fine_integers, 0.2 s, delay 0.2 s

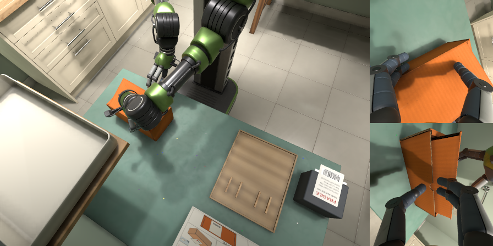R 457 -26 122, 81 -3 -59, 59 -2 81, 21, tips 0 -19 146, 12 19 147, -12 17 147. L 608 -52 120, 9 -39 -92, -56 -78 28, 90, tips 0 55 146, 12 -52 147, -12 -53 147. Base. Camera 765 316 753, -33 -23 -91, -48 88 -5
45680,-2598,12166,16867,16171,8186,2062,0,-1931,14556,1151,1938,14670,-1152,1744,14678,60825,-5178,12024,26559,-7850,2840,9031,0,5487,14573,1151,-5250,14672,-1152,-5258,14692,0,0,0

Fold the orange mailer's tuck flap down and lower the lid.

47838,-4143,17619,17801,16365,7296,589,0,-1136,14557,1152,1157,14671,-1151,959,14680,60676,-5105,11586,26655,-7986,2858,8670,0,5119,14557,1152,-5255,14654,-1152,-5301,14703,4,-1,4
